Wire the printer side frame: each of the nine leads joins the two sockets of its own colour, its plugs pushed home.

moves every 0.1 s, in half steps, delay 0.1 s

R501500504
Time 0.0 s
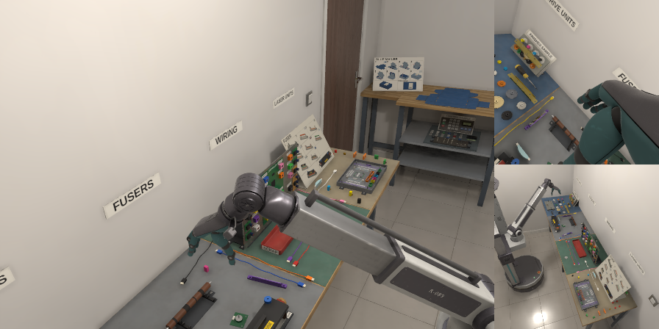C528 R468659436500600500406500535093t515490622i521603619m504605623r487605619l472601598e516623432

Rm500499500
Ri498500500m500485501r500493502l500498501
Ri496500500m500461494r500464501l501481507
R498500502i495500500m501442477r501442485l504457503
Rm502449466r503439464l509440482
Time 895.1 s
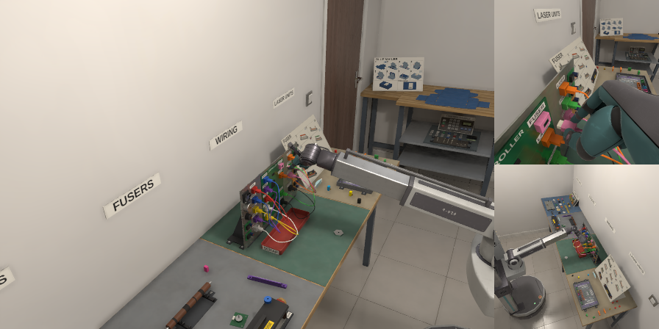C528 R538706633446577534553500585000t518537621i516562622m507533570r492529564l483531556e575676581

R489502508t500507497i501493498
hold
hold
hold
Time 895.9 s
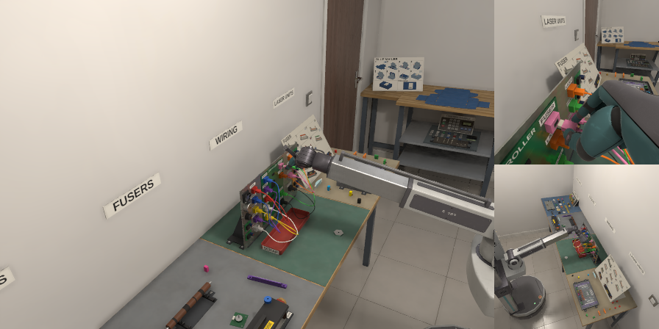C528 R535707634448576539552492585000t518536621i516563622m507533570r492529564l483531556e571678580

R495500505
R497500505
R496498503499500496500
R496498503501498494500
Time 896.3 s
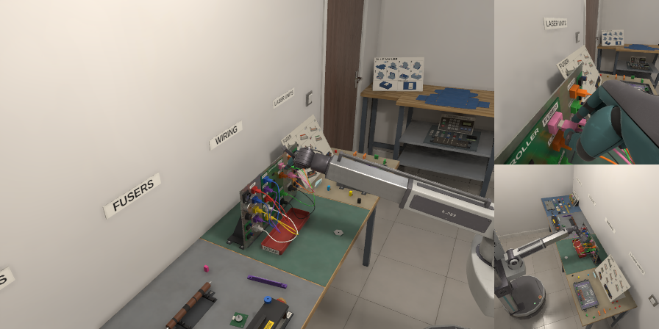C528 R534707634449576539552491585000t518536620i516563622m507533570r492529564l483531556e571679580

R499500504500494500500
R501502504497492509500
R500502502497498515500
R500504500499506516500
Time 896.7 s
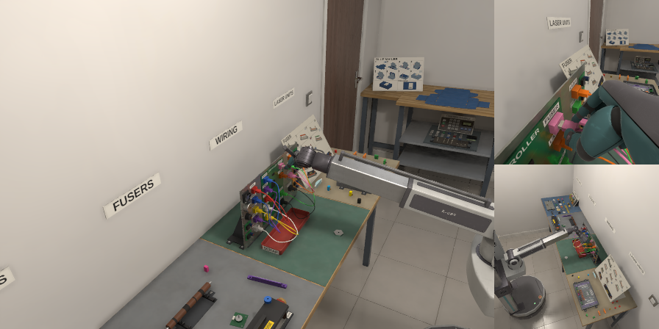C528 R534707635444575536549494587000t517536620i516563622m507533570r492529564l483531556e573679581

R498502498499512508500t499507498
R496500499500510498500
R496498501502502489500
R499496504503494485500t500510497i501489498
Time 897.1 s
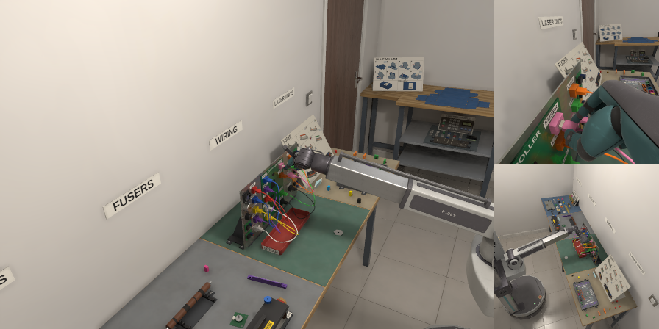C528 R533707634446574540554494584000t516536621i516563622m507533570r492529564l483531556e570679580

R499498504501494494500t501511495i502487497
R500502502499498504500t500507497i501491498
Rt501508497i502490498
R498502502500500502500t500507497i501491498
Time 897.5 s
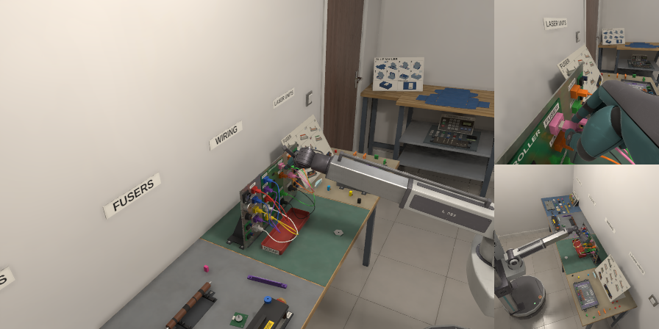C528 R534707635446575539552493585000t516537620i516563622m507533570r492529564l483531556e571679581

hold
Rt501508497i501490498
Rt502511496i502487497l500500501
R498502498503508506500t501509497i501489498
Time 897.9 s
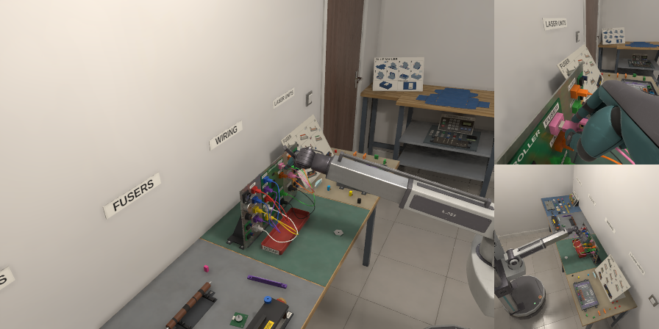C528 R534707635446574539552493585000t516536620i516563622m507533570r492529564l483531556e571679581

R496502499508514513500t501512496i502488497
R496502499512510520500t501514495i502486497
R498504498514504524500t502516494i502484496
R500506498515502526500t503516493i503480494
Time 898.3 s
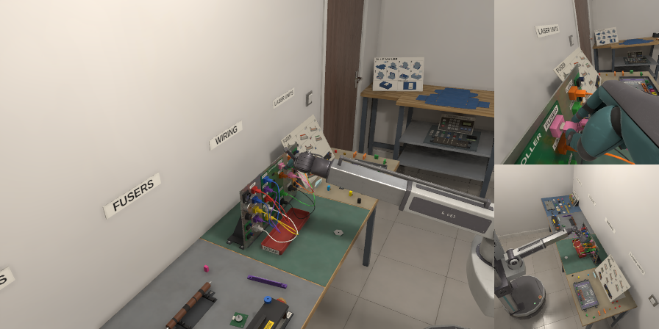C528 R533706634441565547558494581000t515537620i516563622m507533570r492529564l483531557e571682578

R500504498515500528500t503518492
R498504500515500526500
R498504500514500522500t502517493i504478493
R496504499515504518500
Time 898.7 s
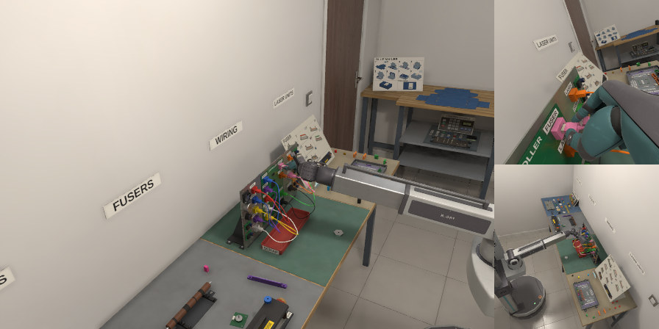C528 R533707634431548554560496580000t515538620i516563622m507533570r492529564l483531557e575690575

R494506499514508512500
R494504503505498505500
R497500507496488501500
R495498505487498498500
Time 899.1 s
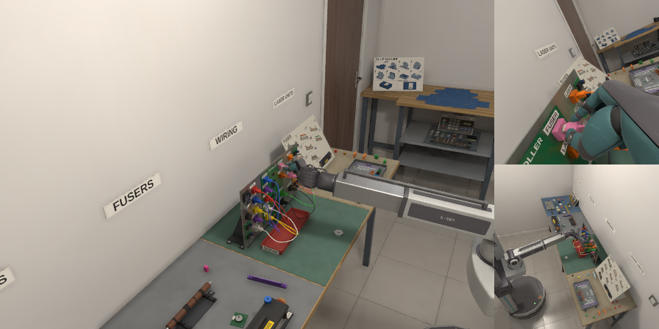C528 R533707634428540557561495579000t515538620i517563623m507533570r492529564l483531557e576695574

R490496502483512497500
R491498504487506496500
R493502505498492498500
R497504507511486504500
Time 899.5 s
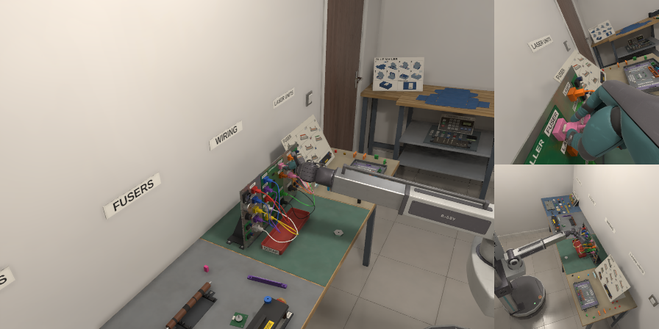C528 R533706634429545554561501579000t514538620i517563623m507533570r492529564l483531557e575691575

R495506507517488505500
R492506503505502503500
R490502502492516501500
R490500502492508499500
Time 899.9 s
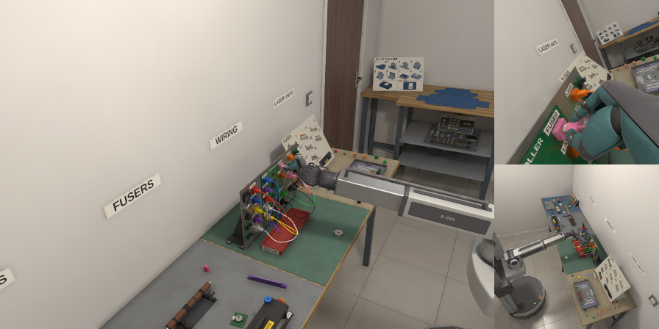C528 R533707634429541557562500578000t514538620i518563623m507533570r492529564l483531557e575693574

R492502503499496496500
R495502505501494496500
hold
R493502505500498500500
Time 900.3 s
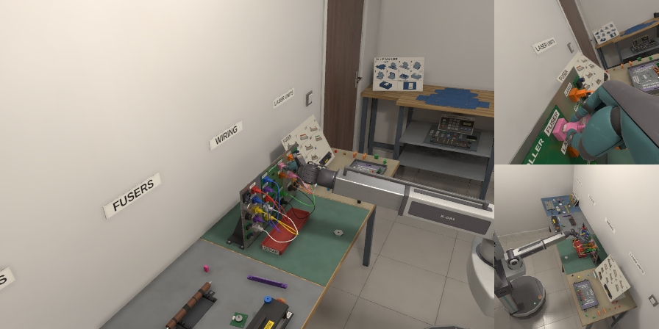C528 R533706634429543555561499579000t514538620i518563623m507533570r492529564l483531557e576692575

hold
hold
R492504503499504506500
R492506501498508513500
R490508502497512515500
